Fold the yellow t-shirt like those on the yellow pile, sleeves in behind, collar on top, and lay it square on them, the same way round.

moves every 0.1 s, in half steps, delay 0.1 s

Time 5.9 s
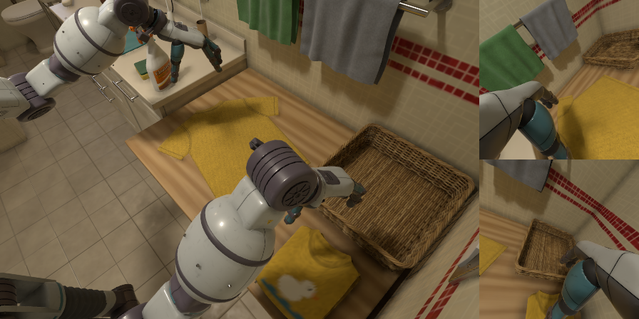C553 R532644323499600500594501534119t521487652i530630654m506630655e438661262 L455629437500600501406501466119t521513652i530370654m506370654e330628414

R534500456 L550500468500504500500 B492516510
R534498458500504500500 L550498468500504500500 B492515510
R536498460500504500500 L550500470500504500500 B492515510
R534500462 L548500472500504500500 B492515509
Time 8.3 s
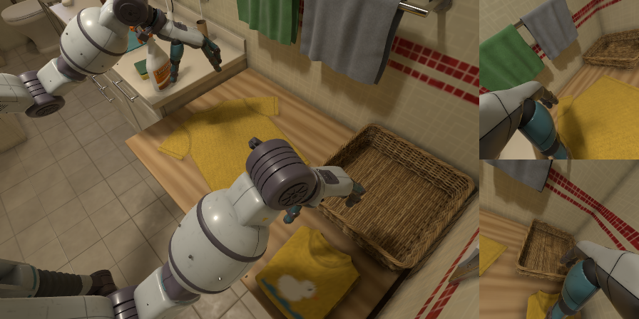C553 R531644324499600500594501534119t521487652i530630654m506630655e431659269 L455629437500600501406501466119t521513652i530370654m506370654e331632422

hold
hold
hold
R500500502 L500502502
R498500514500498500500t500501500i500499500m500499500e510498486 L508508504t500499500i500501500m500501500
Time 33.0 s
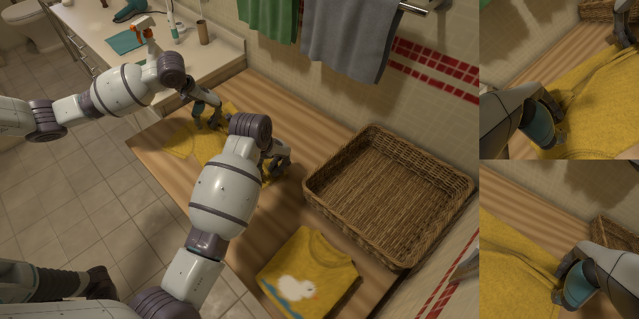C553 R505683376479597488585524548026t521535653i530581655m506581654e451648266 L454681431479597489415477452024t521464654i530420655m506420654e332646407

R484482490502500496500 L478488488502500498500
R482476490504500494500 L478478488502500494500
R480470490504500494500i500501500m500501500 L480470488504500492500t500501500i500499500m500499500
R480468488504500494500 L482470488504500492500t500502500
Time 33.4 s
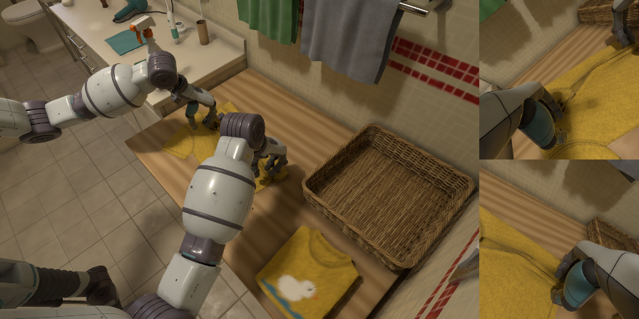C553 R502678374483598491586519548026t521535653i530581655m506581654e449650262 L450677429483598491415481452024t521464654i530420655m506420654e326647406

R482470486504500494500t500499500 L484474488504500494500t500501500
R480468480504500492500i500501500m500501500 L482470488504500492500t500503500i500498500m500497500
R476464478504500490500 L480466486506500490500t500501500i500499500m500499500
R470458478506500490500 L478460486506500490500t500503500i500497500m500497500
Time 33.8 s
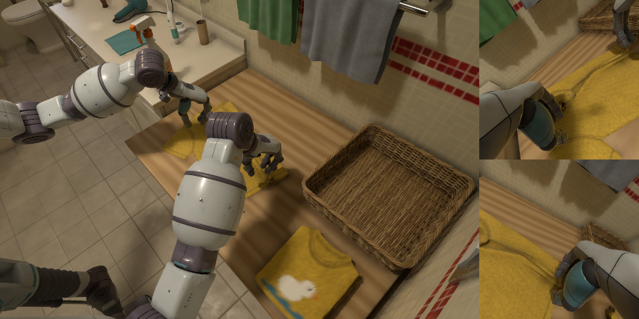C553 R498672371489599494587513548028t521534653i530582655m506582654e448652257 L446671426489599494414488451029t521467654i530418655m506417654e320647406

R468454480506500488500 L476458484506500490500t500501500i500499500m500499500
R468456480506498488500e498504472 L478456488506500490500t500503500i500497500m500497500
R470462482504498490500e500502474 L480460488506500490500t501501500i500499500m500499500
R476466486504500492500 L484466492504500492500t501502500i500498500m500498500
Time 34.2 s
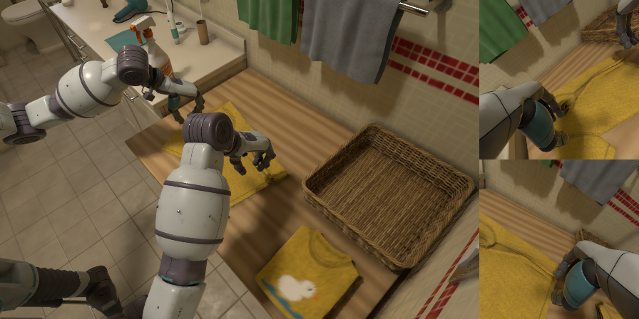C553 R492663367497600498587503549028t521534653i530582655m506583654e447653251 L442663424497600499413496451033t521469654i530415655m506415655e313647406

R480470490504500494500 L488470494504500492500
R488484494 L492484496
hold
hold
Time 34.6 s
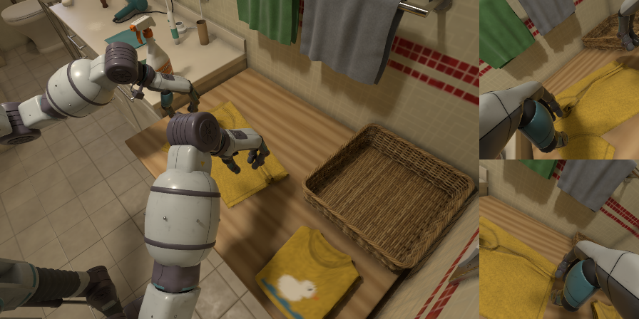C553 R489659366500600500587500549028t521534653i530582655m506583654e446653250 L440659423500600501413501451035t522470654i530414655m506414655e310647406

hold
hold
R492506496 L492504494
R484512492 L482510488i500501500m500501500
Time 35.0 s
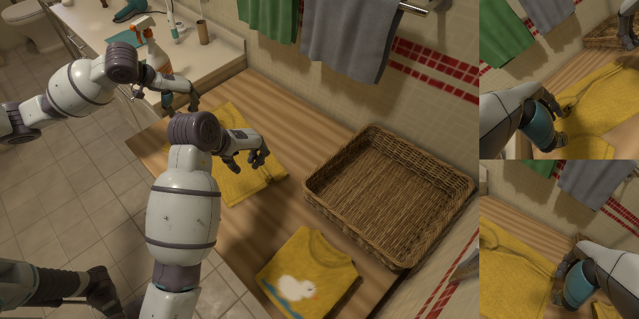C553 R489659366500600500587500549028t521534653i530582655m506583654e446653250 L440659423500600500413500451035t522470654i530414655m506414655e310647406

R478520490 L472516484
R476522488 L470520482t500499500m500502500
R476530488 L468524480i500501500m500501500
R476534486 L468530480t500498500i500501500m500502500
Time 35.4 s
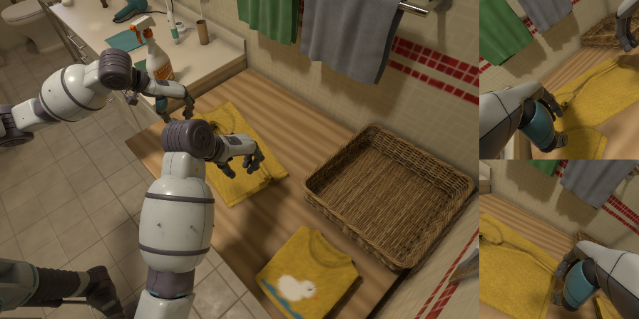C553 R485664363500600500587500549028t521534653i530582655m506583654e442656246 L434663419500600501413500451033t522469654i530415655m506415655e303648403

R476536488 L468532480m500501500
R478538488500502500500 L470534480t500498500i500502500m500501500
R482540490 L472538482m500501500
R484542492e484506478 L476540486
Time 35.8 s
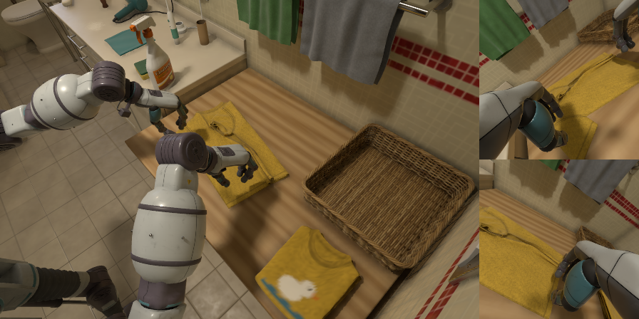C553 R480671361500600500587500549028t521534653i530582655m506583654e438658242 L428670415500600501413500451030t522467654i530417655m506417654e295648399

R488544494 L482542488
R492542494 L484542490
R494542496 L486542490
R494536498 L490538492498500500500
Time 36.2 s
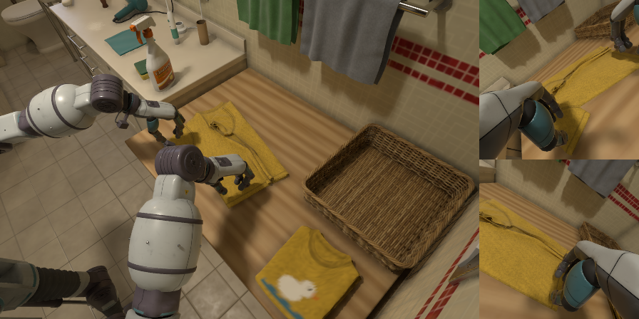C553 R478680360500600500587500549028t521534653i530582655m506583654e435659238 L425678413500600500413500451029t522467654i530418655m506417654e289649395

R496532498 L492534494
R498528498 L494530498
R500516498 L498518498
hold
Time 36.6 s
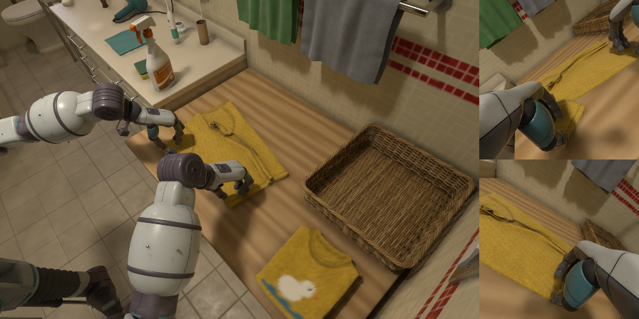C553 R478685360500600500587500549028t521534653i530582655m506583654e433660237 L424684412500600499413500451029t522467654i530418655m506417654e287650393

R500500500 L500500500
hold
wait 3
R500502500 L500502500
R500506500 L500506500
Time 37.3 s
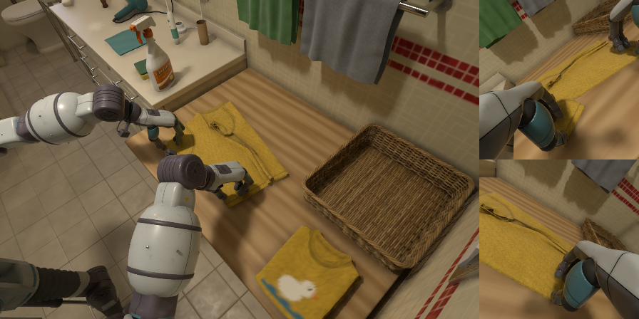C553 R478685360500600500587500549028t521534653i530582655m506583654e432660237 L424684412500600500413500451029t522467654i530418655m506417654e287650393

R500508500 L500508500
R500508500 L500508500
R500506500 L500506500
R500508500 L500506500
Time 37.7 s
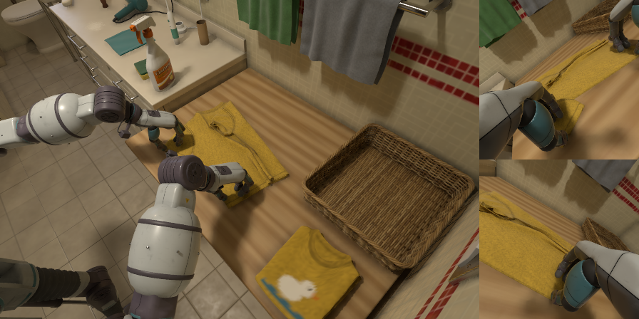C553 R478687360500600500587500549028t521534653i530582655m506583654e432660236 L424685412500600500413500451029t522467654i530418655m506417654e287650393

R500508500 L500506500
R500508500 L500506500
R500508500 L500508498
L500508500
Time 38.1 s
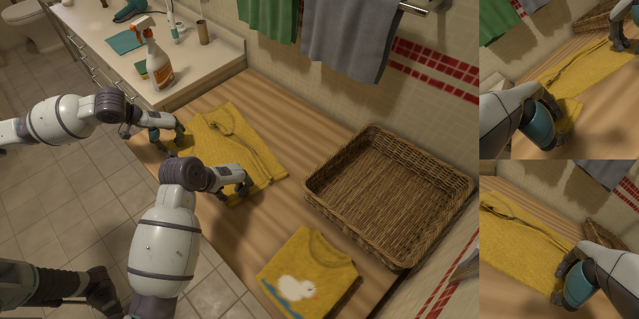C553 R478687360500600500587500549028t521534653i530582654m506582654e432660236 L424686412500600500413500451029t522467654i530418655m506417654e287650392

Ri500501500
Rt500499501 Lt499500500
L500506500
R500506500t500500501i500499500m500499500 Lt500499500i500501500m500502500
Rt501503499i500498500 Lt500496499i500503500m500501500
R500506500t501510497i500493498m500496499 Lt501492498i500505499m500502499
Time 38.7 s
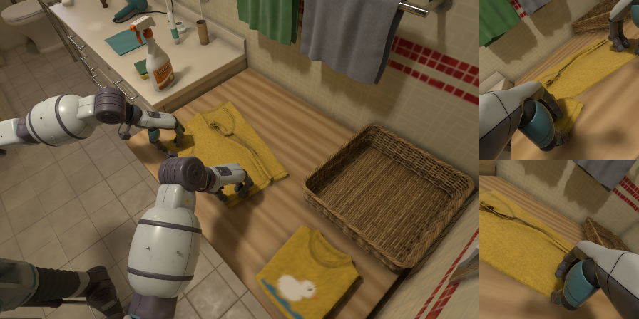C553 R478687360500600500587500549027t521535653i530582654m506582654e432660236 L424686412500600500413500451027t521466653i530418655m506418654e287650392

Rt502516496i500490498m500495499 L502504500t501489497i500507498m500503499
R500504500t501516496i500490498m500495499 Lt501489498i500507498m500503499
Rt502517495i500489497m501494499 Lt501487497i500509498m500505499
R500504500t501510497 L500502500t501488497i500508498m500505499
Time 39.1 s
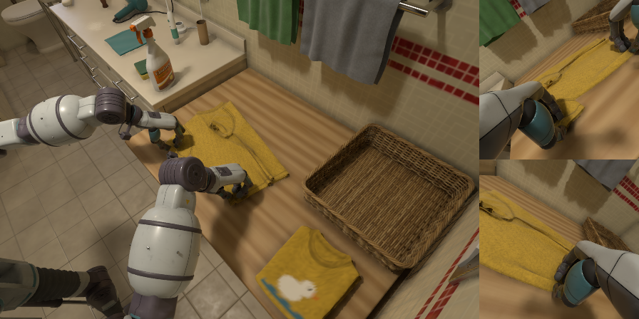C553 R478688360500600500587500549002t523551649i530571652m506576653e432661236 L424687412500600500413500451008t523453651i530426653m506422653e287650392

Rt500503500i500497499m500497500 L500504500t500493498
R500504500t499498501i500499500m500500501 Lt499500500i500501500m500502500
Rt499496502i500500501 L500504500t499503501i500499501m500500501
R500506500t499495502i500501501m500501501 Lt499505502i500498501m500499501
Rt499494502i500502501 L500506500t499506502i500497501
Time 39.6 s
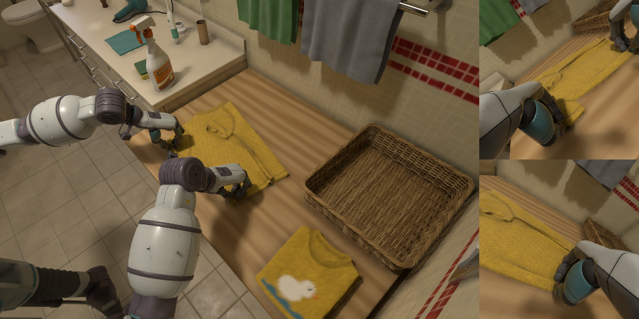C553 R478688360500600500587500549002t522549651i530571653m506573653e432660236 L424687412500600500413500451003t522451650i530429653m506426653e287650392

R498508500 Li500497501m500499501
Rt500495501i500503501 Lt500505501
R500508500t500496501 Lt500505501i500497501m500499501
Rt500495502i500503502m500502501 Lt500505502m500498501
Rt500494502i500504502 Lt500506502i500496502m500499501
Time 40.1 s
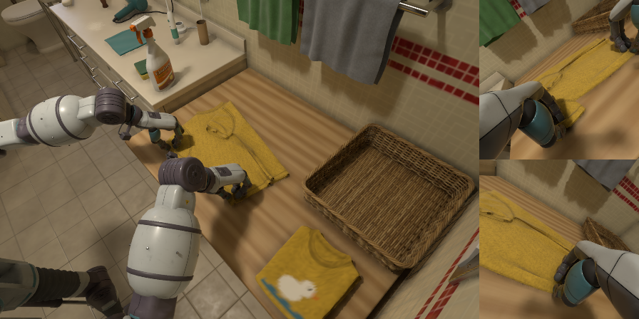C553 R478688360500600500587500549008t522545652i530572654m506574654e432660236 L424687412500600500413500451009t522455652i530427654m506425653e287650392

Rt500493502 Lt500503501i500497501
R500508500t500493502i500505501m499502501 L500506500t500498500i500501500m500501500
R500506500t500493502i500506502 Lt501494498i500503499m500502499
Rt500497501i500502501m500500501 Lt501492498i500504499
Rt500501500i500499500 Lt501487496i500508498m500504499
Rt501509498i500495498m500497499 L500504502t501488496m500504499
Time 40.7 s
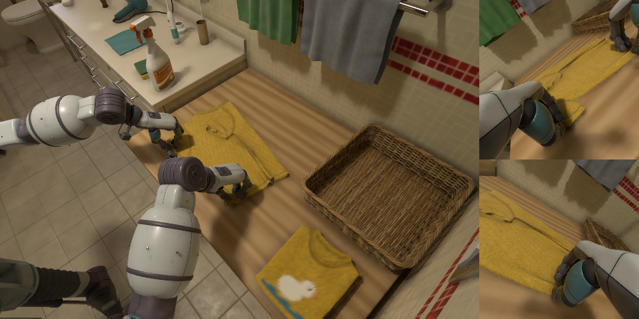C553 R478687360500600500587500549012t521542653i530574654m506575654e432660236 L424687412500600500413500451000t522449650i530430653m506427653e287650392

R500506500t501514496i500491497m500496498 Li499507498
Rt501515495i500491497m500495498 Lt501488496i499509497m500503499
Rt502516494i500489496m500495498 L500506500m500503500
R500506500
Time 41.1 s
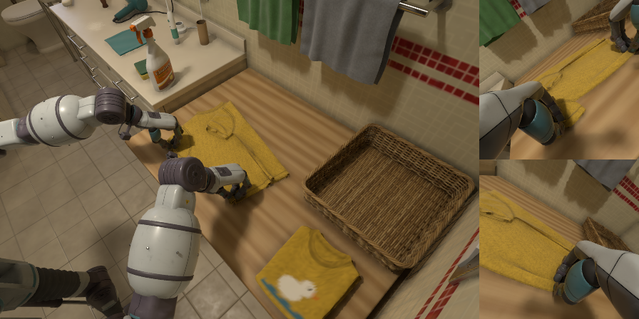C553 R478688360500600500587500549000t522551651i530569653m506570652e432661236 L424687412500600500413500451000t522448650i529430653m506432652e287650392

hold
Rt501512496i499491497 Lt501491497i500508497
Rt501511496 Lt501494498i500507498m500499500
R502508500t501509497i500492498m500499500 Lt501495499i500506499
R502508500t501507498i500493498m500500501 Lt501497499i500505499m500499501
Rt501509497i500492498m500499501 Lt501494498i500506498
Rt501514495i499490496m501498499 Lt501488496i500509497m500502500
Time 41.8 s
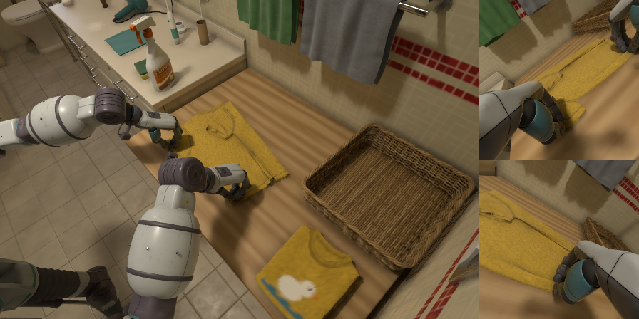C553 R478688360500600500587500549000t522551651i530569653m506568653e431660236 L424687412501600500413500451000t522449651i530430654m506432653e287650392

Rt502518493i499487495m501496498 Lt502485495i499511496m500504499
R500506500t503525489i499483493m501494497 Lt503476490i499518493m501507497
Rt503526488i500482492 Lt503475489i499519492
Ri500481492m500494498 Lt504474488i500520492m501506497
R502508500t504526488 L502506502
hold
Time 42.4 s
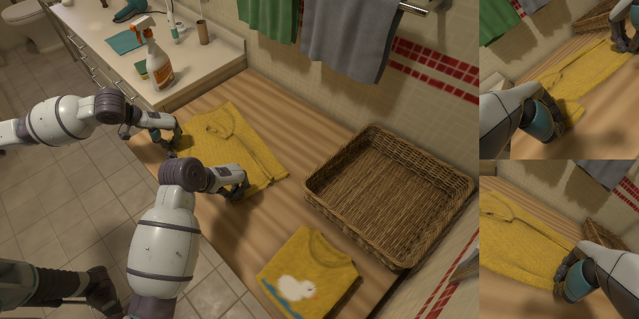C553 R478688360500600500587500549000t522552651i530569653m506566652e431661236 L424687412501600500413500451000t522447651i531430654m507434652e287650392

Ri499481492m500495498 Lt503474488m500507497
Rt504526488 Li497519492
hold
Ri500480492 Li497520492
Rt504527488
